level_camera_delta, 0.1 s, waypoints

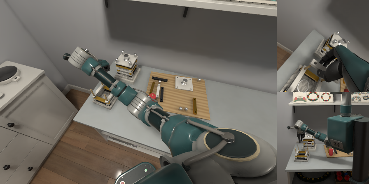R -219 497 493, 0 100 -1, 31 1 95, 13, tips 15 31 125, 20 59 126, 3 58 125, -9 41 66, -22 39 59. Base. Head -26 54. Camera 673, 0 81 59, 100 0 0

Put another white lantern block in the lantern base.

R502526498501501501488t502519494i500487496m501494497r500500500l500500500 B500500501 E501500
